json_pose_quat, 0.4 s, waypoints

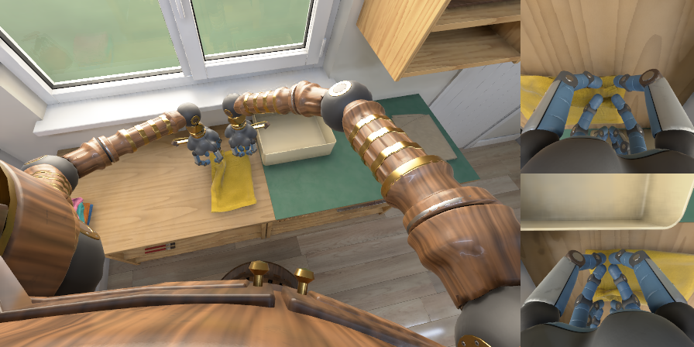R 674 173 893, 2 -7 -100, -91 42 -5, 13, tips 0 -16 179, 17 0 179, 0 16 179, -16 0 179. L 622 316 881, 3 -9 -100, 45 89 -7, 36, tips 0 29 177, 26 0 176, 0 -26 176, -26 0 176. Base. Camera 103 14 1777, 46 7 -88, 15 -99 0
{"right": {"position": [0.674, 0.173, 0.893], "rotation": [0.010, 0.537, -0.843, 0.036], "gripper": 0.013, "thumb": [0.000, -0.016, 0.179], "index": [0.017, 0.000, 0.179], "middle": [0.000, 0.016, 0.179], "ring": [-0.016, 0.000, 0.179]}, "left": {"position": [0.622, 0.316, 0.881], "rotation": [0.024, 0.232, 0.972, -0.043], "gripper": 0.036, "thumb": [0.000, 0.029, 0.177], "index": [0.026, 0.000, 0.176], "middle": [0.000, -0.026, 0.176], "ring": [-0.026, 0.000, 0.176]}, "base": [0.000, 0.000, 0.000]}

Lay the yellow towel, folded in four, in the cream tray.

{"right": {"position": [0.673, 0.173, 0.900], "thumb": [0.000, -0.016, 0.178]}, "left": {"position": [0.624, 0.317, 0.887], "rotation": [0.018, 0.232, 0.972, -0.030], "gripper": 0.044, "thumb": [0.000, 0.032, 0.179], "index": [0.032, 0.000, 0.179], "middle": [0.000, -0.032, 0.179], "ring": [-0.032, 0.000, 0.179]}, "base": [0.000, 0.000, -0.001]}
